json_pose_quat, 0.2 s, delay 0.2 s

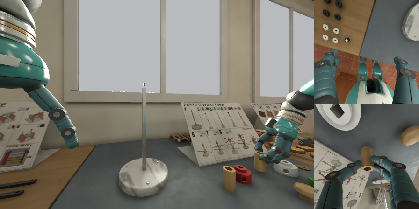R 321 -573 67, 34 36 -87, -71 70 1, 20, tips 0 -19 144, 12 17 145, -12 20 146. L 418 63 192, 0 0 -100, 0 -100 0, 126, tips 0 75 145, 12 -74 147, -12 -74 147. Base. Head -31 0. Camera 186 -46 254, 86 -51 0, -51 -86 0
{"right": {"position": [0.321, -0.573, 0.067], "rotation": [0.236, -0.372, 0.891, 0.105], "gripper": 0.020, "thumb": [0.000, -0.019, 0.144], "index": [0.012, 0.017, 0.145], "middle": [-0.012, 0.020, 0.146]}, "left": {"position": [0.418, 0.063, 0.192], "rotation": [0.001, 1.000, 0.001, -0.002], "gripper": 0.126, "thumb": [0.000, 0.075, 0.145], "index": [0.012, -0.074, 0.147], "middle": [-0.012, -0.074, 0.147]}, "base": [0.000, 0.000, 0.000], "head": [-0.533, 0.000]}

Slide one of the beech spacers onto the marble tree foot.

{"right": {"position": [0.341, -0.548, 0.142], "rotation": [0.229, -0.372, 0.888, 0.141], "gripper": 0.006, "thumb": [0.000, -0.007, 0.140], "index": [0.012, 0.009, 0.142], "middle": [-0.012, 0.006, 0.141]}, "left": {"position": [0.418, 0.064, 0.192]}}
